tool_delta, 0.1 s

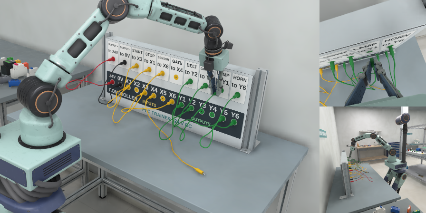R 255 545 1406, 20 94 29, 82 1 -58, 11. Base. Camera 796, 2 41 91, 100 -6 0

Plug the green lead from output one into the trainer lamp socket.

R502500499500500500489 B500500500
